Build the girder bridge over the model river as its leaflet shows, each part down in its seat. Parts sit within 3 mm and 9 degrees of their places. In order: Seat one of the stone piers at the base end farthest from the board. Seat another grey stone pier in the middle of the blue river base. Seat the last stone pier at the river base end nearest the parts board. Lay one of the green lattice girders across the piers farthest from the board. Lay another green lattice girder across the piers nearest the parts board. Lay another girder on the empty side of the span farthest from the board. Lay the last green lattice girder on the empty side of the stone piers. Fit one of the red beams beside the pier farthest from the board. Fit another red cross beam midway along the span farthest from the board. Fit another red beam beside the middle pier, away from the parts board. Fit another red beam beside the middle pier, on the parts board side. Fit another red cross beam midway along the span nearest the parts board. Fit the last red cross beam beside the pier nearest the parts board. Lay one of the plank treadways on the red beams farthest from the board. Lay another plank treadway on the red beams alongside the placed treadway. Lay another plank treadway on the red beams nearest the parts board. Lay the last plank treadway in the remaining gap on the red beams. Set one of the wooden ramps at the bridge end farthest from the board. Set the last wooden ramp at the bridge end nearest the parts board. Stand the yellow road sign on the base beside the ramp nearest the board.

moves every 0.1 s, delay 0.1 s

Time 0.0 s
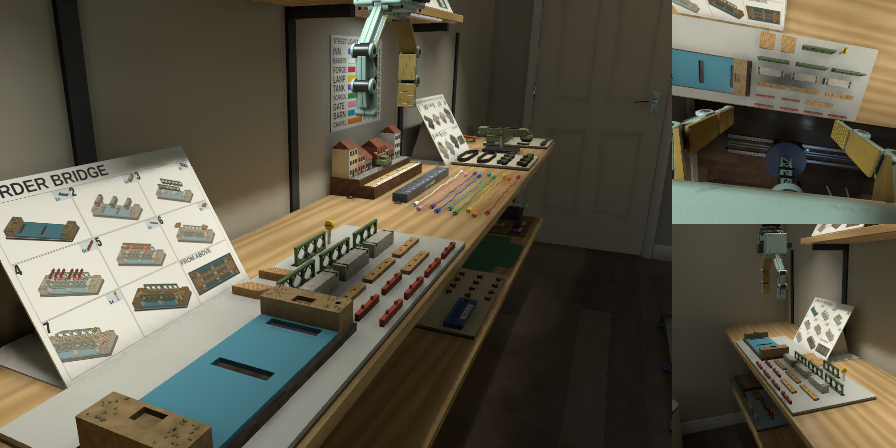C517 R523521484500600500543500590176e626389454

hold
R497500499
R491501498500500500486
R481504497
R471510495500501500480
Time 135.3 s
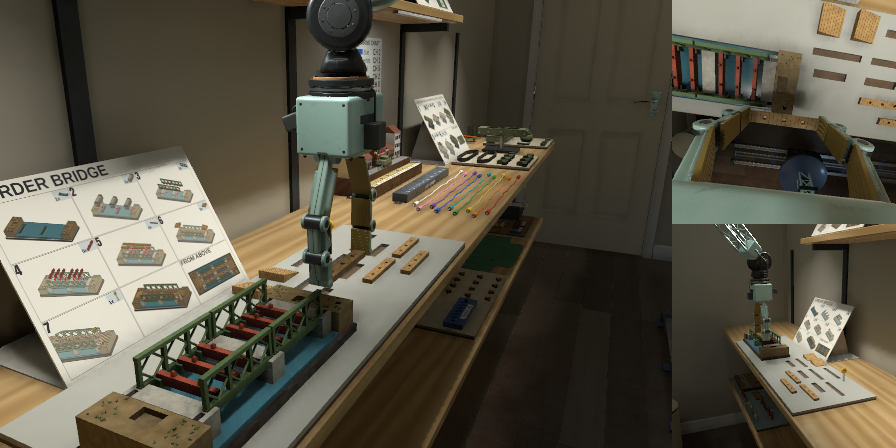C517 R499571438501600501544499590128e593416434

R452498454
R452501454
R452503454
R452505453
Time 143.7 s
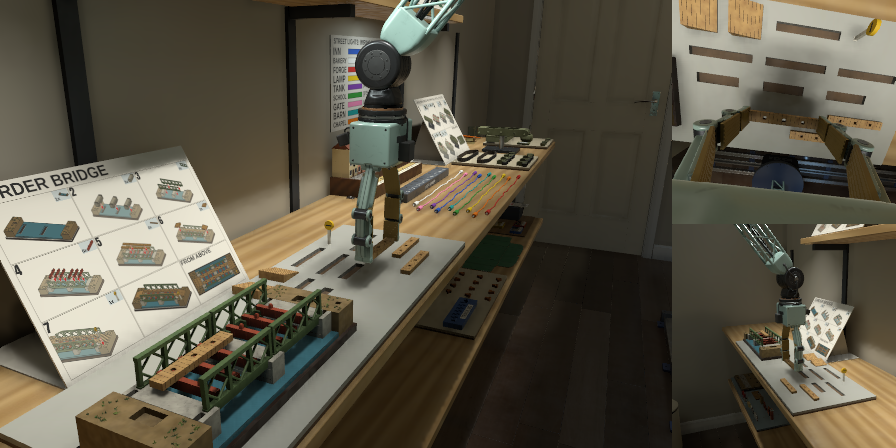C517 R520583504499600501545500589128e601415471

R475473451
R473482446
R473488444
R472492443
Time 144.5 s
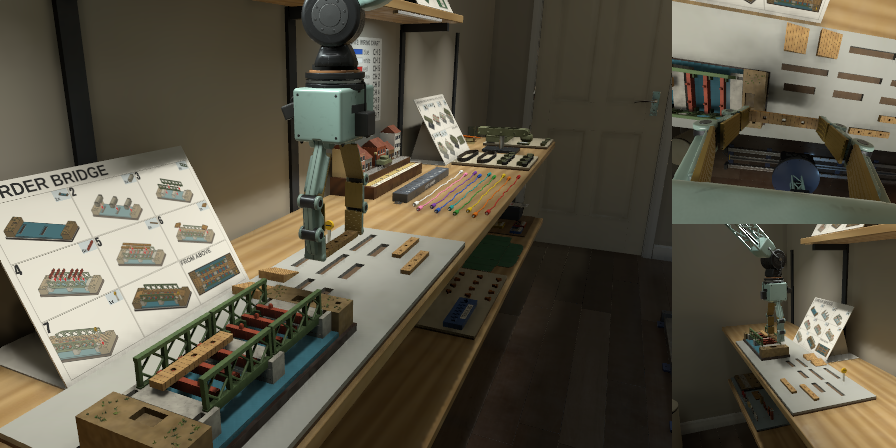C517 R499570461500600502545498589128e594416446

R472501443498500501500
R472501443
R472501443
R472501443
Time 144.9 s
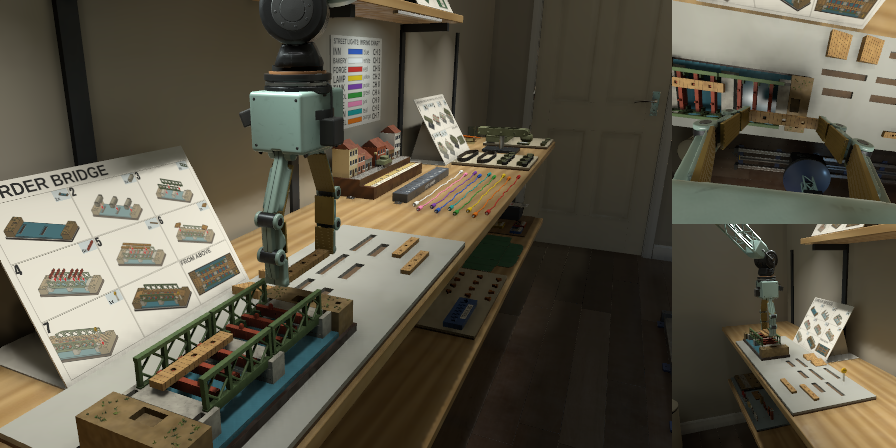C517 R486570433501600501545498589128e585425429

R472502443
R471504443
R472505445
R476507452
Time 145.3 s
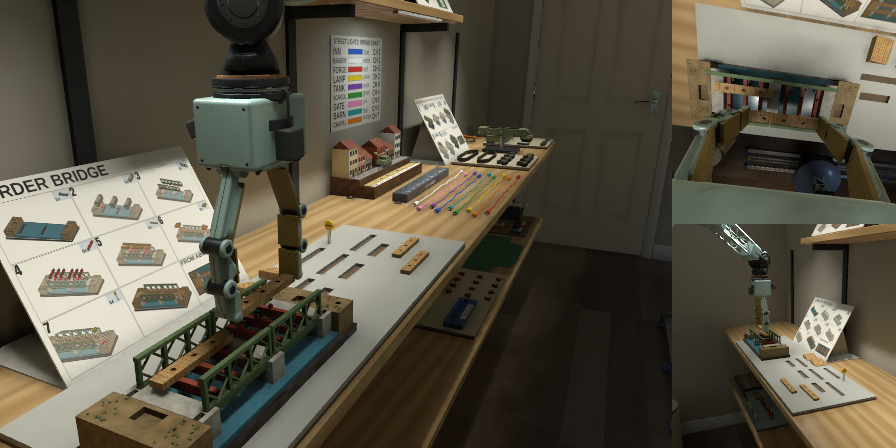C517 R474571408501600501545498589128e578436415

R481511462
R487515476
R493517488
R498515497
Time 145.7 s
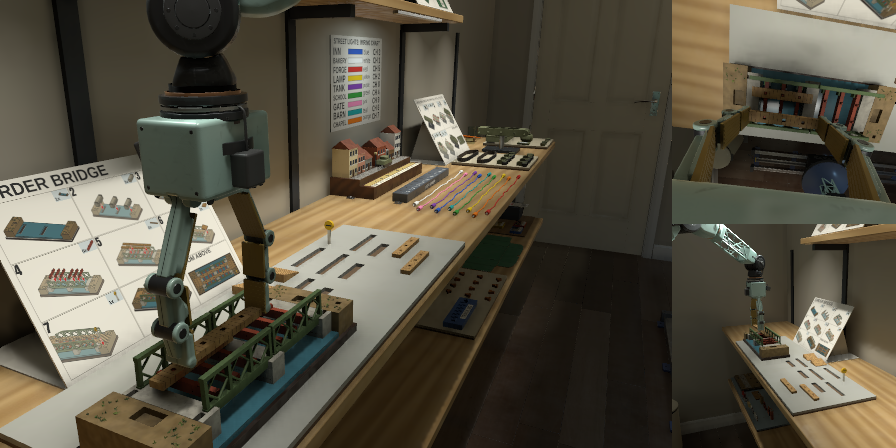C517 R468575394501600502545498589128e574444408

R499510500
R500506501
R500504500
hold
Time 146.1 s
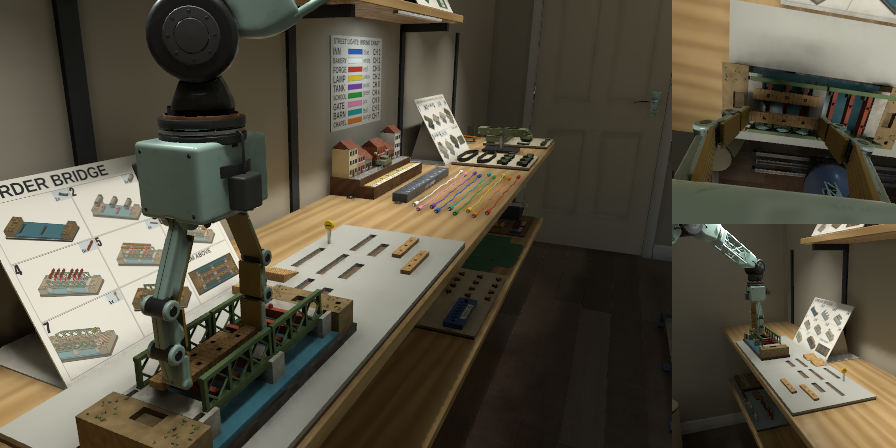C517 R467580393500600501545499589128e573446408

R500501500
hold
hold
R500502501
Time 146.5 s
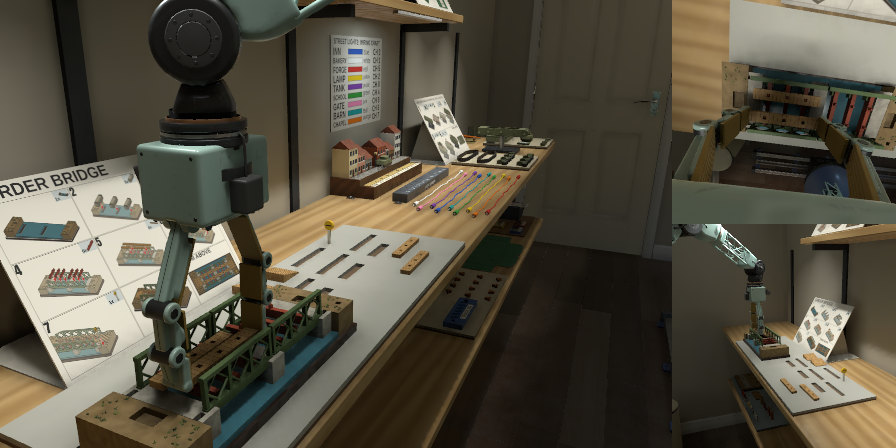C517 R467580393500600500545500589128e573446408

R500503501500499499500
R500505501
R500506500
R500506500
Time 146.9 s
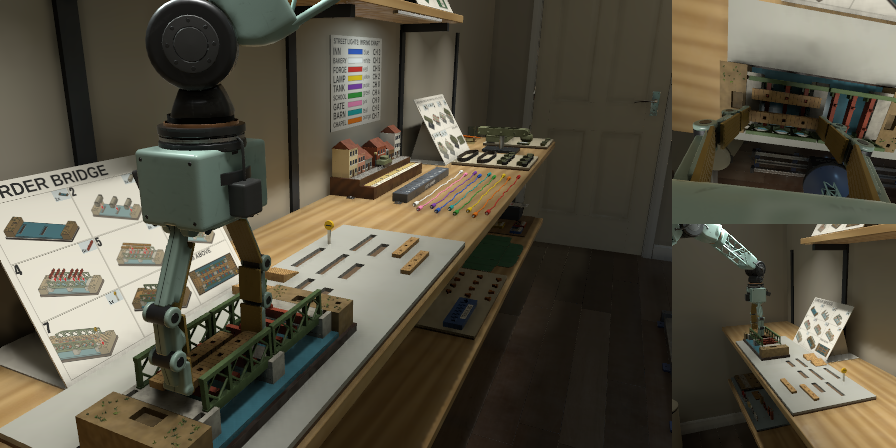C517 R467582393501600500544499590128e573447408

R500505500
R500504500
R500502500
R500501500
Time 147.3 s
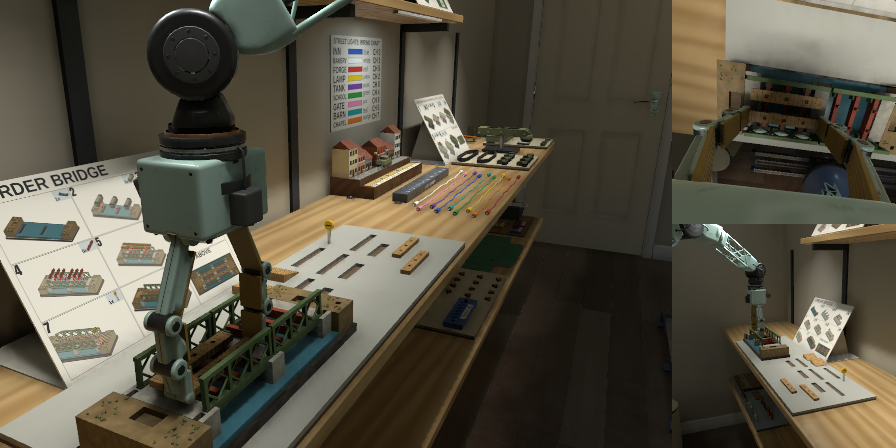C517 R467584393501600500544500590128e572449408

hold
hold
R500500500500500500508
hold
hold
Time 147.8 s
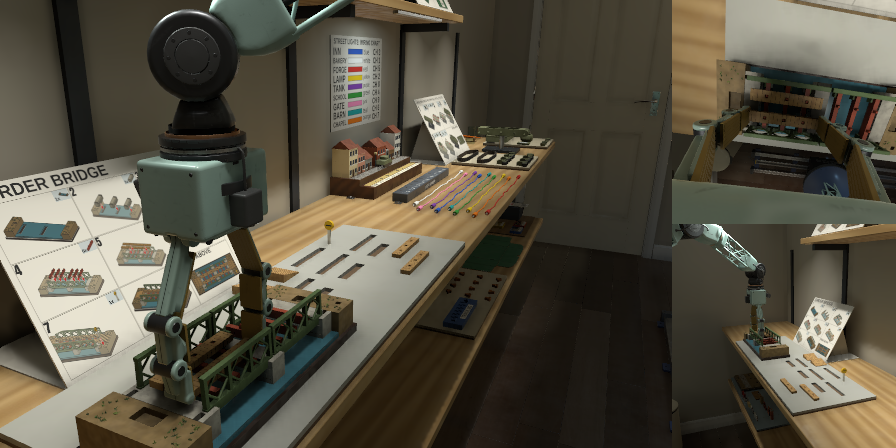C517 R467584393501600500544499590137e572449408

hold
R500497500
R500491500
R500483500
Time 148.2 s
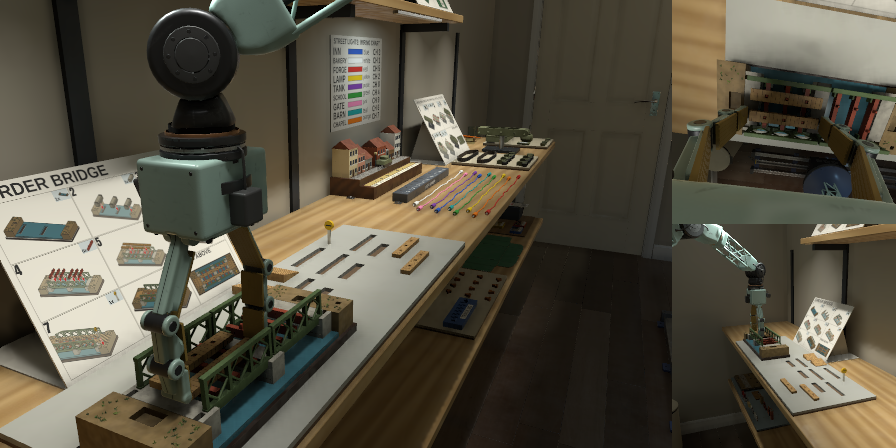C517 R467582393501600500544500590137e572448408

R501476501
R505477508
R512483519
R519489532
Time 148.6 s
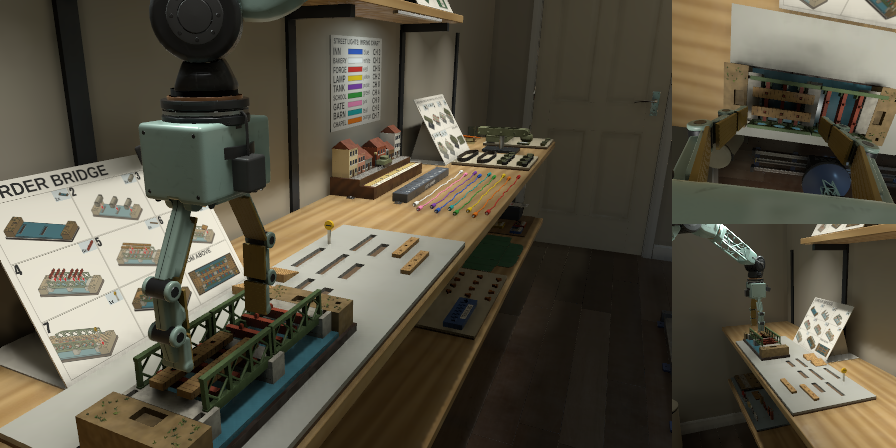C517 R468574396500600500544500590137e575443409

R525492543
R530493550
R532495553
R532497553500501499503
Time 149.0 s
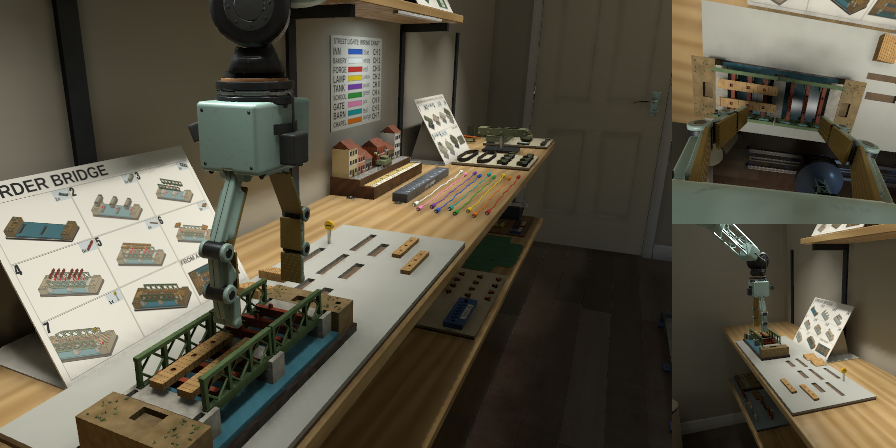C517 R481571417499600500544501590137e584427423

R532499553
R533500555501500499505
R532499555
R532499554
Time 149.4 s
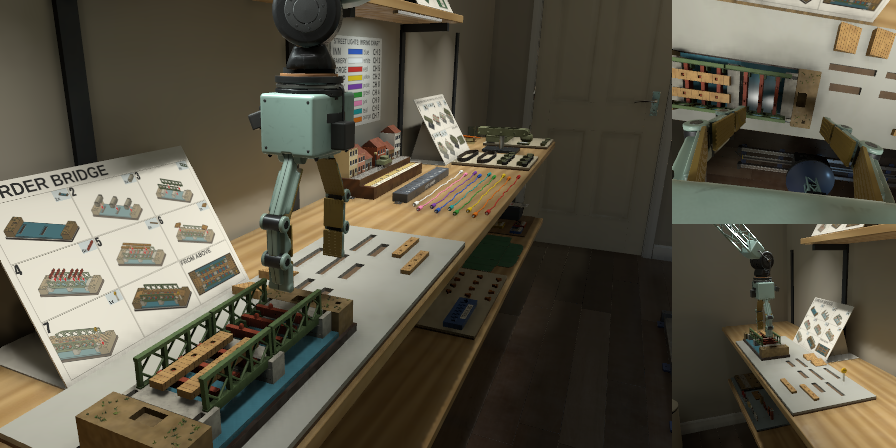C517 R495571441498600499544502590142e592417436

R533500554
R533500554
R532500554
R532500554
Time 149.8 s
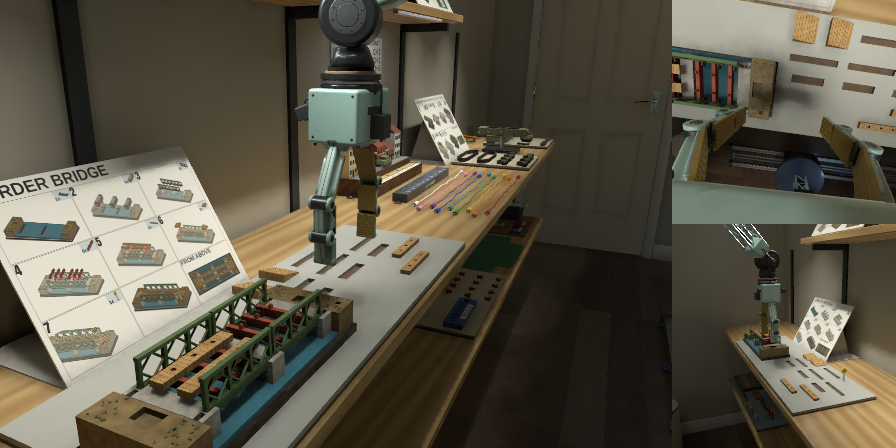C517 R509571464499600499544502590142e599410449

R532500554
R533501554
R531503553
R531505553
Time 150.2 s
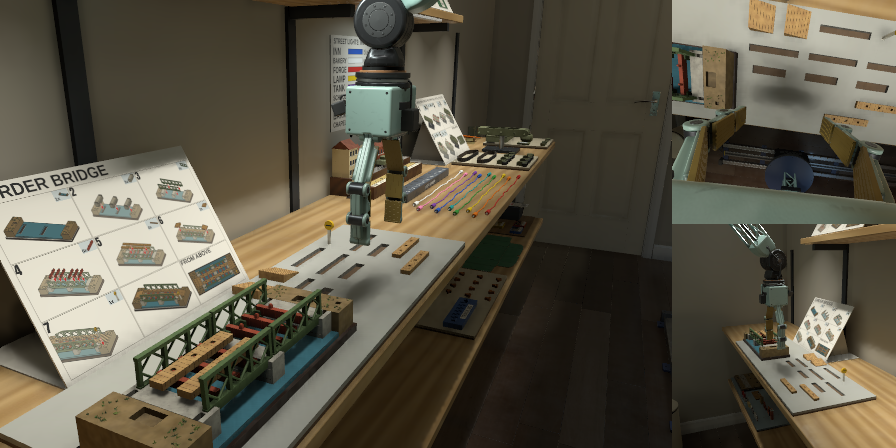C517 R521571484499600499544502590142e605407459

R532509553
R531515552
R530522550
R526529543
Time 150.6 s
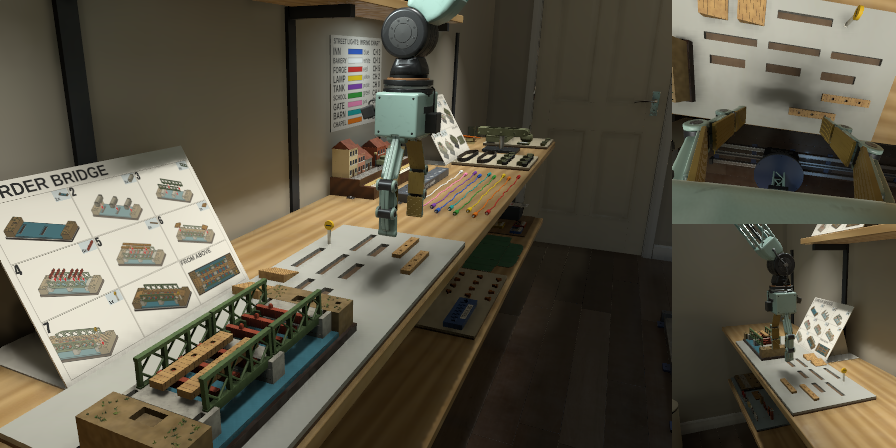C517 R536577510499600499544502590142e611407477

R520536535
R513537523
R507533512
R503522504
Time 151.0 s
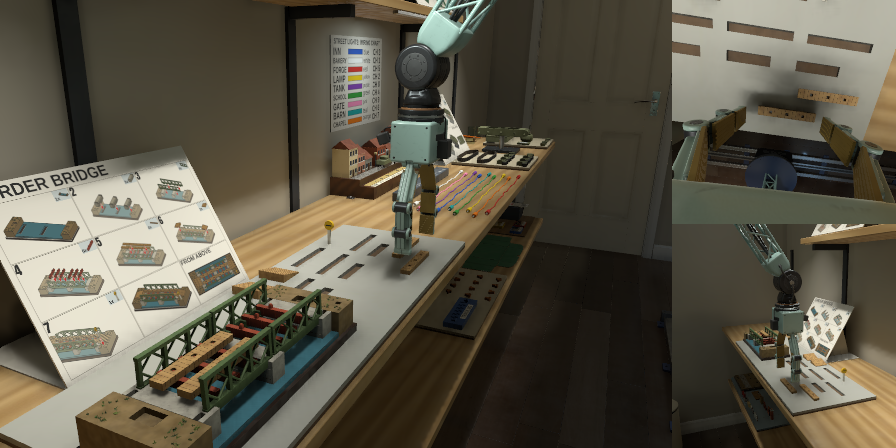C517 R542590520500600498544501590142e609413486

R500514501
R499508500
R500505500
hold
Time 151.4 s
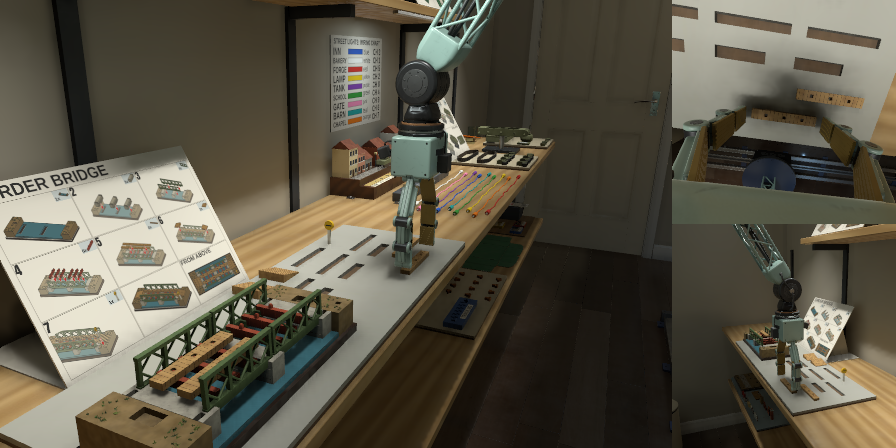C517 R543596521500600500544500590142e606418487

R500501500
hold
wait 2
R499503500500501500500
R499505500
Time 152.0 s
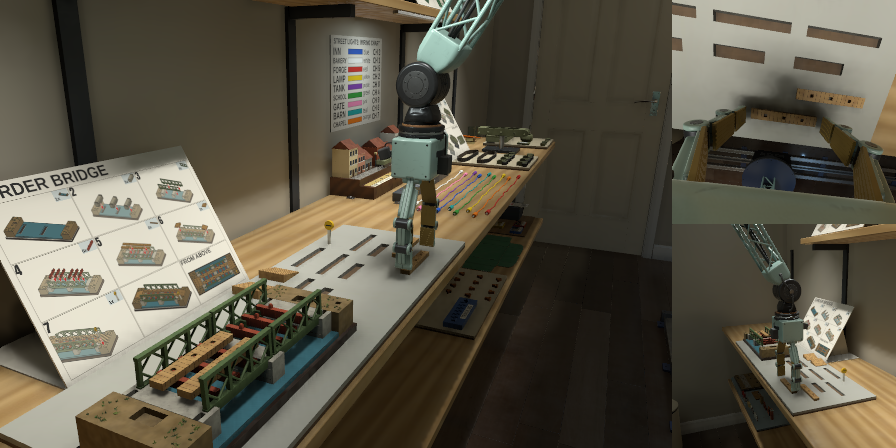C517 R543597521500600500544500590142e606418487

R499505500
R500502500
R500502500
R500503500500500501484
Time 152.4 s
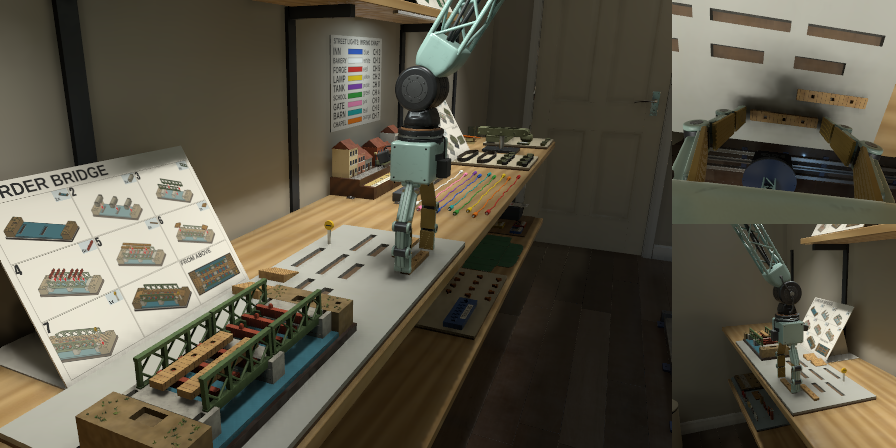C517 R543598521500600500545500589142e605419488

hold
R500500500500500500500
hold
R500499500
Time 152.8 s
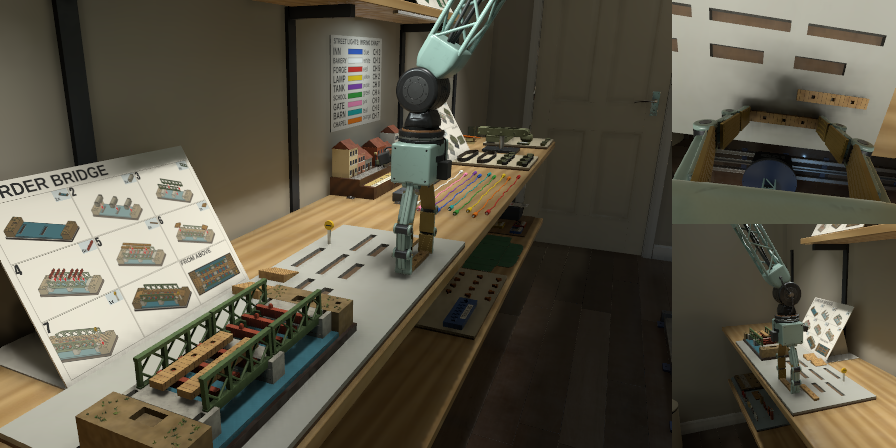C517 R542599521499600500545500589129e605419488

R500494500
R500487499
R498475497
R495465493
